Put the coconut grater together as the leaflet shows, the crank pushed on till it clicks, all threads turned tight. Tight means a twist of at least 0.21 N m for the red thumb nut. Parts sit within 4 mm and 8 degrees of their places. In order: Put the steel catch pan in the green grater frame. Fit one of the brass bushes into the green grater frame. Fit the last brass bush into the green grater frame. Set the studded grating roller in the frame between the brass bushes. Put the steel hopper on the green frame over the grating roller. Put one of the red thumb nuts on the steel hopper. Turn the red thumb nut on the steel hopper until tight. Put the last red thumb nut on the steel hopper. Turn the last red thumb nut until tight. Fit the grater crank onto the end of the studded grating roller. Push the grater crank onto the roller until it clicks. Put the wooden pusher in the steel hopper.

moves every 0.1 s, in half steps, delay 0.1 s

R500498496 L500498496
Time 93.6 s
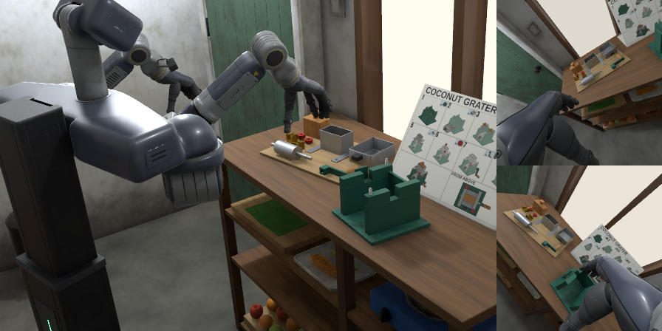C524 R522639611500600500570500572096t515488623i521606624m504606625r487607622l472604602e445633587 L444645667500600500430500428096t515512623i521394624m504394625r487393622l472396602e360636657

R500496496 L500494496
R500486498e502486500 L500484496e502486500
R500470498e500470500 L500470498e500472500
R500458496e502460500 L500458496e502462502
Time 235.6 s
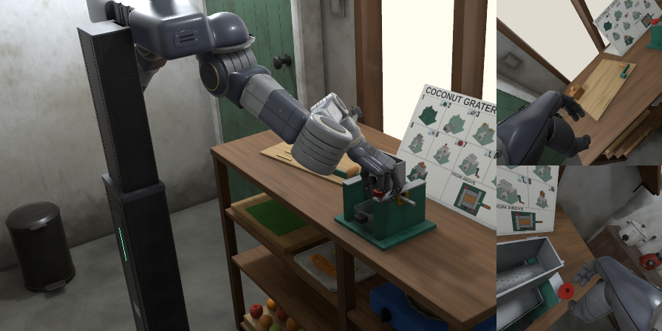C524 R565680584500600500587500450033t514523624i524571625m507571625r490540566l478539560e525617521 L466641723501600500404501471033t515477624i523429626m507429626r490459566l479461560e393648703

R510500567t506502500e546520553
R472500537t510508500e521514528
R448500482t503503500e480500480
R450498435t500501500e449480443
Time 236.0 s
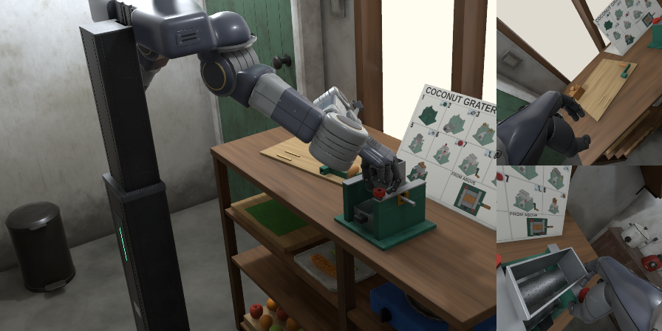C524 R563680593500600500587500451035t516523624i524570625m507575626r490540566l478539560e531621528 L467642725500600499404500471033t515477624i523429626m507429626r490459566l479461560e393648703

R486500431
R526500459
R548500517
R545500563e557518558
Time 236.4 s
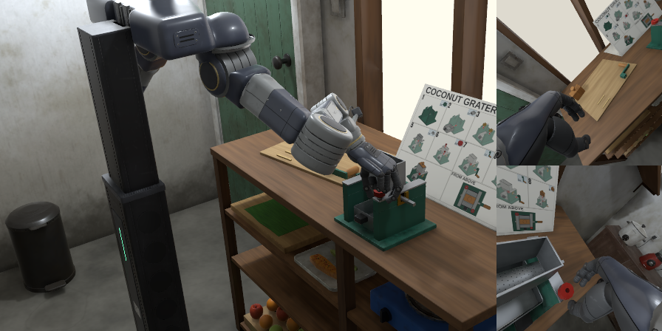C524 R565680584500600500587500450033t515523624i524571625m507571625r490540566l478539560e525617521 L466641723501600500404501471033t515477624i523429626m507429626r490459566l479461560e393648703

R510500567e548518553
R472500539t509508500
R450500483t503503500
R452498435t500501500
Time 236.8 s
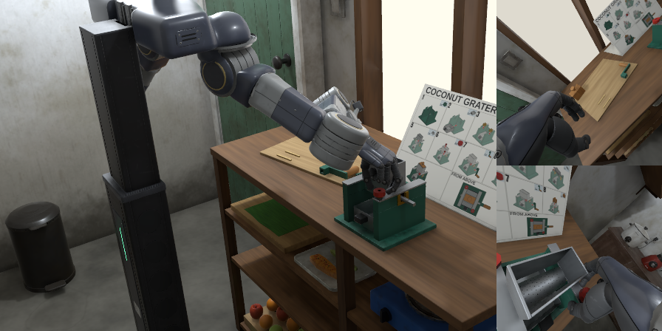C524 R564681595500600500587500451033t516523625i524570625m507572625r490540566l478539560e533621531 L467642725500600499404500471033t515477624i523429626m507429626r490459566l479461560e393648703

R484498431t499500500e454472447
R526500459e485472475
R548500517e529498521
R545500563e555520556
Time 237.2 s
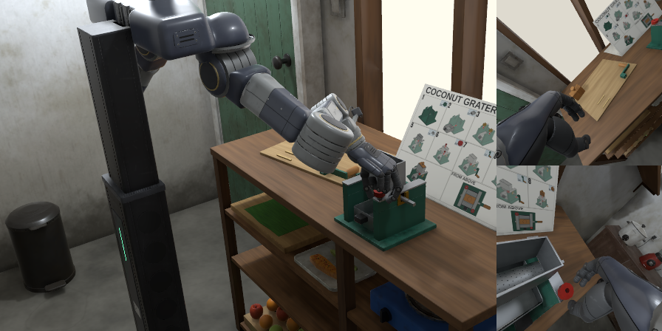C524 R566680585499600500587500450035t510521624i524571625m507571625r490540566l478539560e528617523 L466641723501600500404501471033t515477624i523429626m507429626r490459566l479461560e393648703

R510500567e544524553
R472500539t509508500e519518530
R448500484t503503500e480502482
R452498435t500501500e449480443
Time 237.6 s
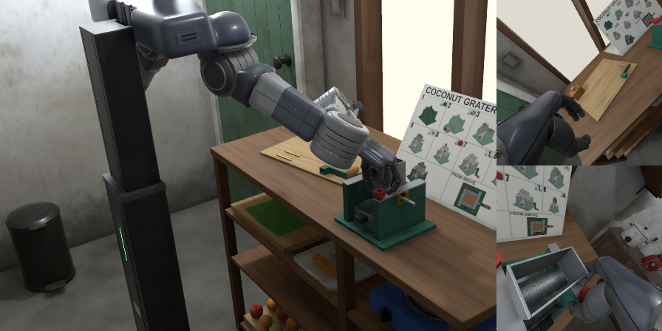C524 R563681593500600500587500451035t516523625i524570625m507575626r490540566l478539560e532620528 L467642725500600499404500471033t515477624i523429626m507429626r490459566l479461560e393648703

R486500431t499500500e454474447
R526500461e481482476
R548498517e527500521
R545500563e557516556
